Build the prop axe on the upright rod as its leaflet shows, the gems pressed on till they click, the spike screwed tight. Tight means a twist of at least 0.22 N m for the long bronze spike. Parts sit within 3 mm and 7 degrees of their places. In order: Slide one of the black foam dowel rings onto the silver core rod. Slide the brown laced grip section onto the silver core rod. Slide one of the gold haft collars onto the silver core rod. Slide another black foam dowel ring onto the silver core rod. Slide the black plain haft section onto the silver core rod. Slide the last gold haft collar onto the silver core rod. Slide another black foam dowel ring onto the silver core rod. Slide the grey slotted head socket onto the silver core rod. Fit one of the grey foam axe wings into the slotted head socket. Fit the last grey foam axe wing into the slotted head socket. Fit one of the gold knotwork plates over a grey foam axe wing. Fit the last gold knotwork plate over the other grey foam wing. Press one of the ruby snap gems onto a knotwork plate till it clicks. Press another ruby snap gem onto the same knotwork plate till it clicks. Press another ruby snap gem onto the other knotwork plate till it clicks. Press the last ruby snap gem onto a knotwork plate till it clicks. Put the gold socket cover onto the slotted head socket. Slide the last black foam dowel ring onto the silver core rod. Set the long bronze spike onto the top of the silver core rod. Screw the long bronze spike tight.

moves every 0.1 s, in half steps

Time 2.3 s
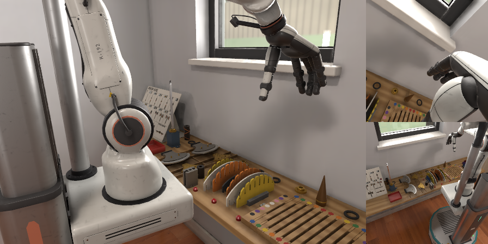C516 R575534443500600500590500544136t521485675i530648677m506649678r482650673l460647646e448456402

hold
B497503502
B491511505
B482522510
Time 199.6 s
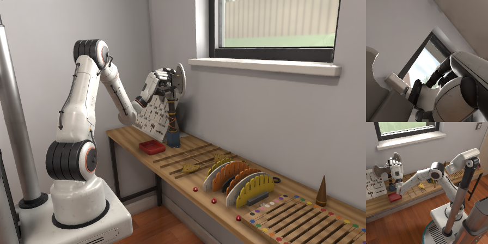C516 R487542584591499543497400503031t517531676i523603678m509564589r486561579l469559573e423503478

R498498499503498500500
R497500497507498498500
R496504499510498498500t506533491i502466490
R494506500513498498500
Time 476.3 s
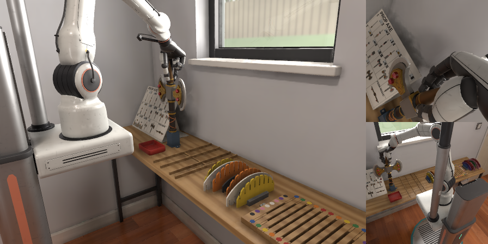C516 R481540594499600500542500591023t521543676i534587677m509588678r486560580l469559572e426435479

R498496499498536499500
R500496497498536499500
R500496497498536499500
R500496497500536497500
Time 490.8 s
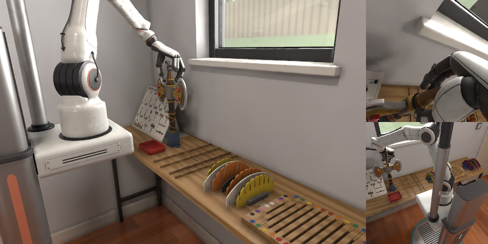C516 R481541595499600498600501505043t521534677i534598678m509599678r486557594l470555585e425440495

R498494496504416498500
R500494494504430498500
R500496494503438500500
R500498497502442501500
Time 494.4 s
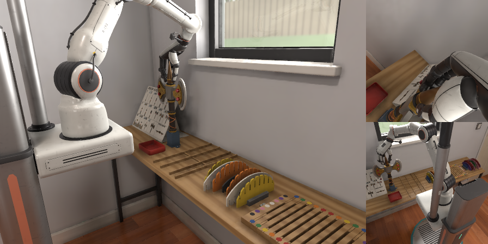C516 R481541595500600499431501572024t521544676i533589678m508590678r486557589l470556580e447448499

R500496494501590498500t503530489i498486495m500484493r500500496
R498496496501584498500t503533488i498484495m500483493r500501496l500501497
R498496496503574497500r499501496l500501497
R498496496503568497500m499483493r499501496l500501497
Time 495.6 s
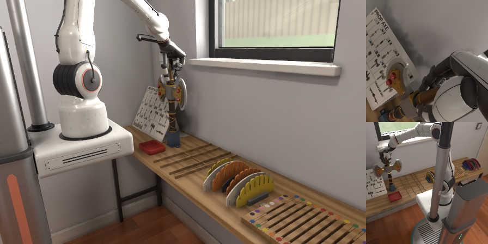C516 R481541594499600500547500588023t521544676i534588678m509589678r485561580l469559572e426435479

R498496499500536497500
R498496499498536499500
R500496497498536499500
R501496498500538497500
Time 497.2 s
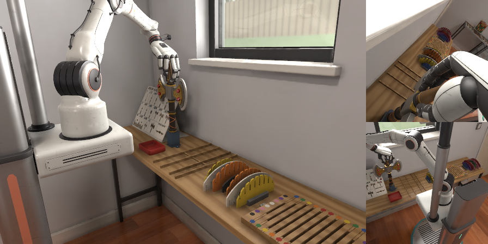C516 R481541594501600501554500416023t521544676i534588678m509590678r485561580l469559572e431456518

R500498497497580503500
R500498497499572502500t505532489m499482492
R498498496500560503500
R500498497500534503500
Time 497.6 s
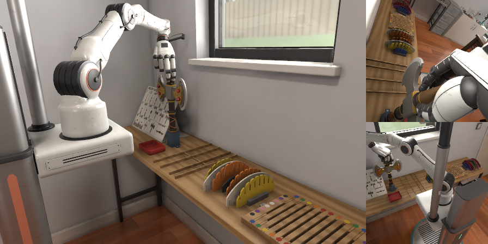C516 R481541595501600500511500401023t522544676i534588678m509589678r485561580l469559572e439470529

hold
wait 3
Rt502521493i498490496m499488495
Rt501505499i499498499m500497499
Rt500499500i500501500m500501500
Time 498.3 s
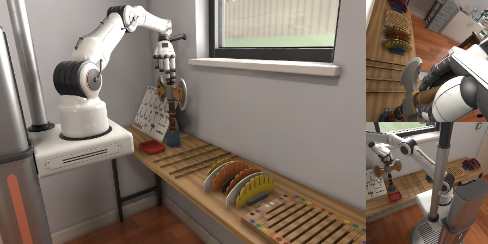C516 R481541595500600500506500400025t522543677i534589678m509590678r485561580l469559572e440472530

Rt500499500i500501500m500501500
Rt500499500i500502500m500502500
Rt500499500i500502500m500502500
Rt500494499i500506500m500507499r500499502l500499502
Rt500492500i500507500m500507500r500500505l501496504
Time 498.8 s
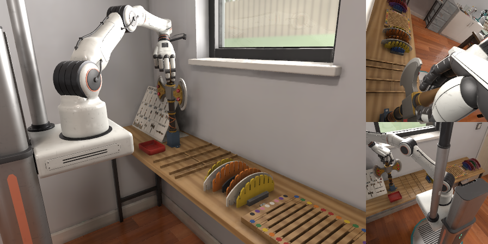C516 R481540595500600500506500400037t521538676i534595678m509596678r485560581l468558574e440472530

Rt500494500m500504500r500498505l500499506
Rt500498500i499502500m500501500r500497509l501499504
Rl501499507
R498500496r500499507
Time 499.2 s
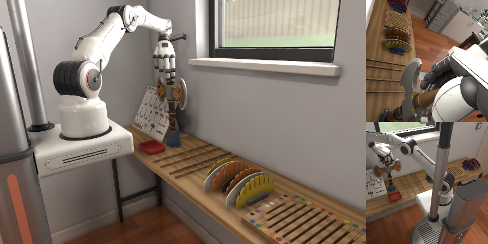C516 R481541595500600500506500400043t521534676i533598678m509599678r486557591l469556582e440472530

R498500496500492500500r500500503
R500498494500466500500r500500502l501500502
R498496496501442498500
R497496497501428498500
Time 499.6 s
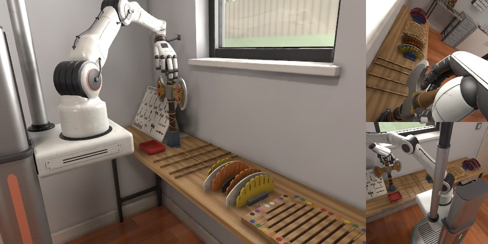C516 R481541594500600500530500405043t521534676i533598678m509599678r486557594l470555584e436465526

R497496497501420498500
R500496497501414498500
R500494497501410498500
R497494497501408498500
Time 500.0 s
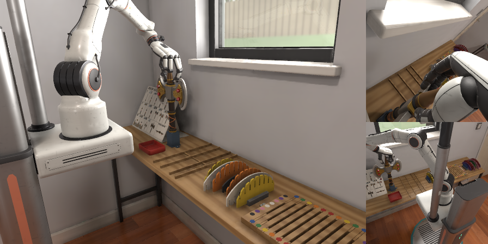C516 R481541595499600499586500450043t521534676i533598678m509599678r486557594l470555584e428450512

R497494497501408498500
R498494496501408498500
R498496496501406498500
R498496496503410500500
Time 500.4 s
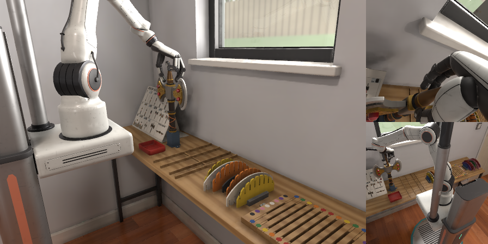C516 R481541595499600498598501518043t521534676i533598678m509599678r486557594l470555584e424439494

R498496496503422500500
R500494494503434500500
R500496494504440501500
R501496496504444501500
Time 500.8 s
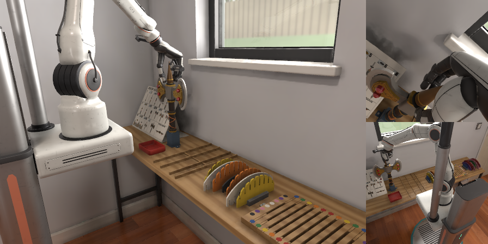C516 R480541594500600498577501564043t521534676i533598678m509599678r486557594l470555584e424435482

R501496496503454500500
R503496497503462500500
R503498497502466501500
R501498496502466501500
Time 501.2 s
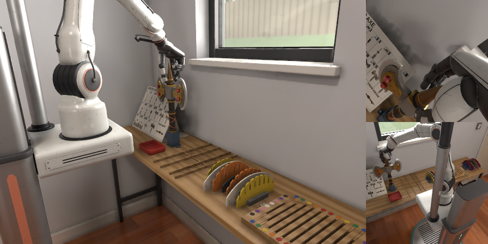C516 R481541595500600499557501582043t521534676i533598678m509599678r486557594l470555584e425435479

R501498496502464501500
R501498496502464501500
R501498498502464501500
R503498497502464501500
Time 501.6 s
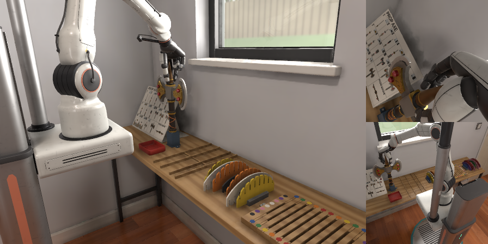C516 R481541594501600499533501594043t521534676i533598678m509599678r486557594l470555584e427435479

R503498497502464501500
R500496497502464501500
R500496497500462503500
R500498497500454503500
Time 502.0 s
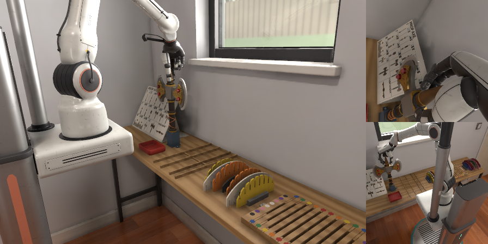C516 R481541594501600499500501600043t521534676i533598678m509599678r486557594l470555584e431436482

R501498498502446501500
R500498497500442503500
R500500497500432503500
R501500498500418503500
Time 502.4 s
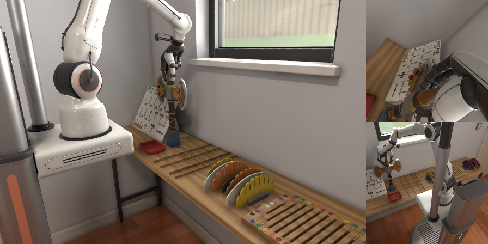C516 R481541595502600501453500588043t521534676i533598678m509599678r486557594l470555584e438440489

R503500497497412503500
R501500496497412503500
R500498497497436503500t500504500i500496500m500495500
R500498497497472503500
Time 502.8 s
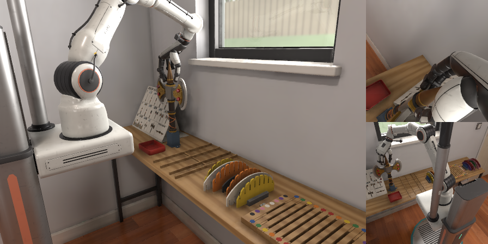C516 R481541595501600501414500551038t521536676i533596678m509596678r486557594l470555584e449450502

Ri500496500m500495500
Rt500503500i500496500m500495500
Ri500496500m500495500
Rt500503500i500496500m500495500
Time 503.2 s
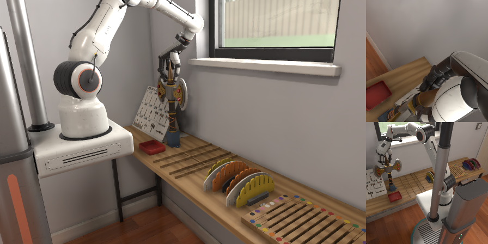C516 R481541595500600500414500551030t522539676i533591678m509590678r486557594l470555584e450451503

Rt500503500i500496500m500499500
Rt500499500i500496500m500501500
Ri500495500
Rt500508498i500497499m500495498r500500499
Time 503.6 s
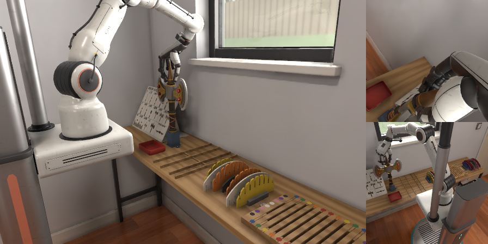C516 R481541595500600500414500551029t521539676i534587678m509590678r486557594l470555584e450451503

R500498497500522500500t502521494i499493497m499489496r500500496l500501497
R500498497500558500500t502521495l501501496
R498498496501582498500t502522494i498491497m499489496r500500496l501501496
R498496496501592498500t503525493i498489496m500488495r500500496l501501496
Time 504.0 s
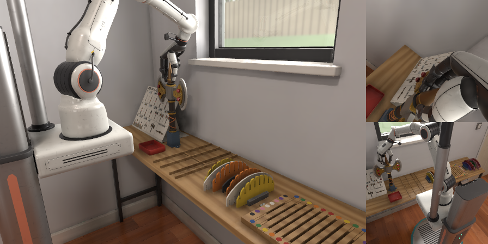C516 R481541595500600498445501584024t521542676i533587677m508589678r486557589l470557580e444445496

R498496496503586500500t503528492i498487496m500486495r500501496
R500496494504574498500t503531490i498485495m500484494r500501496l500501497
R500496494503566497500t503532489m499483493r500501496l500501497
R498496496501558496500r500501496l500501497
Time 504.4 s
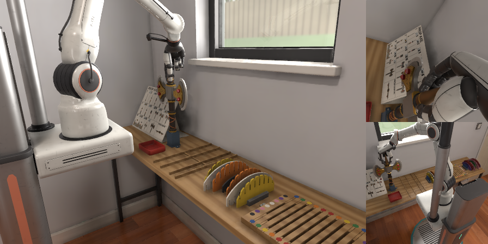C516 R481541594499600499498501600024t521543676i534587678m509589678r486558584l469558576e433437484

R498498499501544496500r500501496l500501497
R500498497503538497500
R500496497501538498500r499502498l500501498
R498498496500536497500
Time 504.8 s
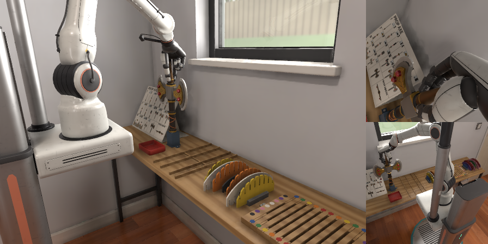C516 R481541594499600500528501596024t521543676i534587678m508589678r486560580l469560573e428435480

R498498499500536497500
R500498497500536497500
R500498497498534499500
R498496499500534500500
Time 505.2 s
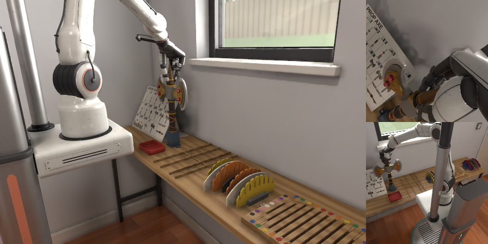C516 R481541594499600500553501585024t521543676i534587678m508589678r485560580l469560572e426435479

R500496497501536498500
R500498497500536497500
R500498497498538499500
R500498497498546499500
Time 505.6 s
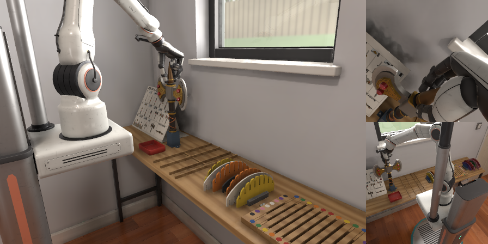C516 R481541594499600500575501566024t521543676i534587678m508589678r485560580l469560572e424435480

R501496498498556499500
R501496498498560499500
R501496498498568499500
R501496498498580499500
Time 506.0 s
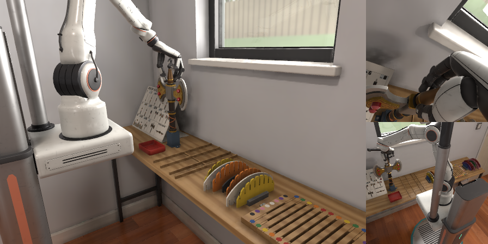C516 R481541594499600501598501522024t521543676i534587678m508589678r485560580l469560572e424437487

R501496498498588499500
R500496497498592499500
R498496499497594500500
R500496500496592502500
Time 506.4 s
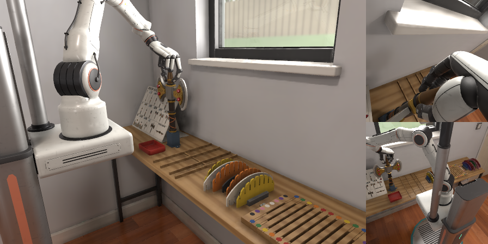C516 R481541595500600501589501454024t521543676i534587678m508589678r485560580l469560572e426445505

R500496500496592502500
R500498497497590500500t505531489i497484495r500501499
R498498496499586502500
R498498496499580502500
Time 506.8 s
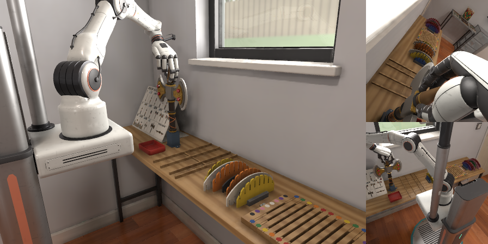C516 R481541595501600500540500408023t522543676i534587678m508589678r486561579l469560572e433460522

R500498497499572502500
R500498497500560503500
R500498497500534503500
hold
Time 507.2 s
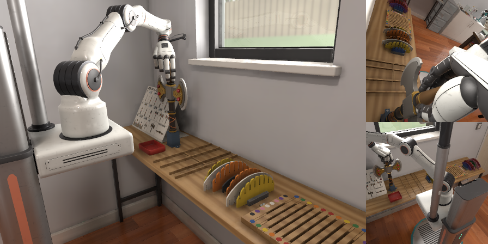C516 R481541595500600500506500400023t522543676i534587678m508589678r486561579l469560572e440471529

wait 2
Rt503528490i497485494m500485493
Rt501513497i499493498m500493498
Rt500499500i500501500m499500500
Rm500501500
Rt500499500i500502500m500502500
Rt500499500i500502500m500502500
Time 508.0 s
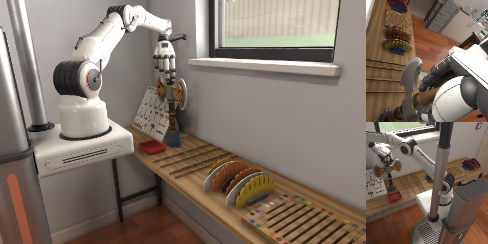C516 R481541595500600500506500400028t522540676i534589678m508591678r486561579l469560572e440471530

Rt500497500i500504500m500503500
Rt500492500i500509500m500507500r500498506l501497504
Rt500494500r500498505l500498504
Rt500497500m501504500r500498509l501498507
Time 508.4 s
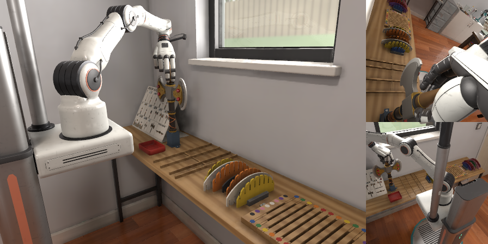C516 R481541595500600500506500400043t522534677i534598678m508597678r486559584l469557576e440471530

Rt500501500l501499504
R500498494500478500500t500501500i499500500r500501505
R500498494500450500500r500500503l500500502
R497496497501432498500r500500503l500500502
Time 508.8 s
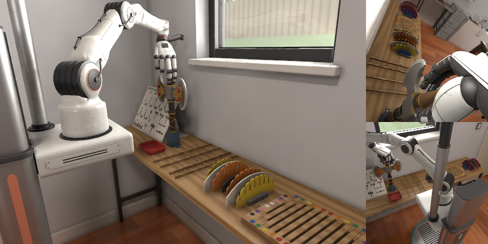C516 R481541594499600499524500403043t522534676i533599678m509599678r486559591l469556580e437467527

R498496499501422498500l500500502
R497494497501416498500r500499502l501500502
R498494496501412498500l501500502
R497494497501424498500t500496500i500504500m500504500
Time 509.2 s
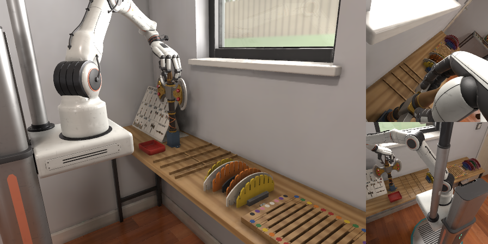C516 R481541595499600500577500436043t522534676i533599678m509599678r486557594l469556583e429452514

R497496497501456498500t500490500i500509500m500510500l500499501
Rt500486500i500514500m500514500
Rt500484500i500516500m500516500l501499501
Rt500483500i500516500m500516499
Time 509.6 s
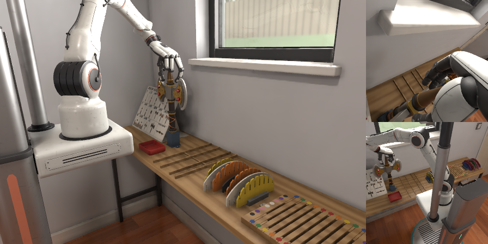C516 R481541595500600500588500452073t521520677i533614678m509614678r486557594l469555584e427448509

Rt500483500i500516500m500516499
Rt500483500i500516500m500517500
Rt500483500i500513500m500517500
Rt500483499i500512500m500516500
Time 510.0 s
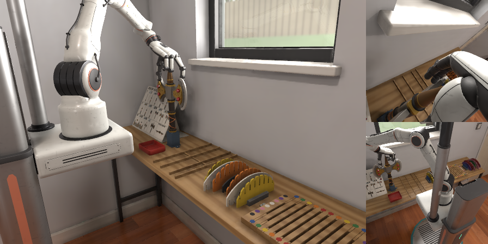C516 R481541595500600500588500452119t521496677i533635678m509637678r486557594l470555585e427448509

Rt500488498i500508500m500512500
Ri500504500
Ri500506499
hold
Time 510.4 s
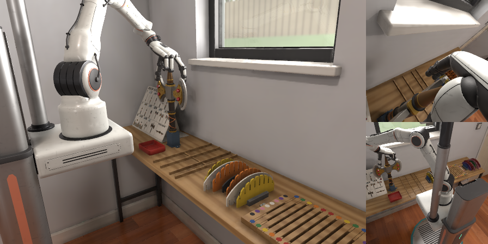C516 R481541595500600500588500452136t521485675i534645678m509649678r486557594l470555585e427448509

hold
hold
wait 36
R498498499500504500500
R494498500500508500500
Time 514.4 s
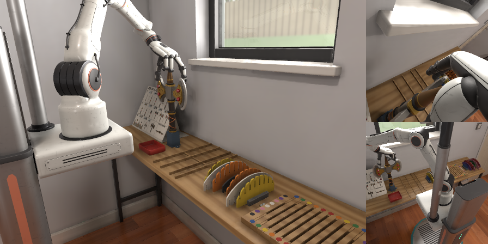C516 R481541595500600500587500450136t521484675i534649677m509649678r486557594l470555585e427448509

R488500505500512500500
R486500507500516500500
R490500505500518500500
R496500502500518500500
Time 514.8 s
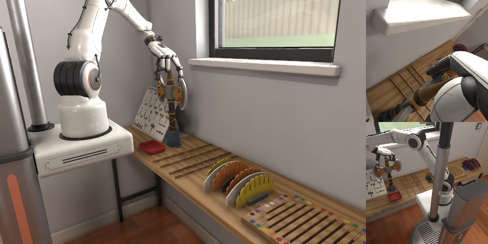C516 R478541596500600500581500441136t521484675i534649677m509649678r486557594l470555585e427451514

R498498499500512500500
R501498498502506501500
R500498497502506501500
R500500497500506500500
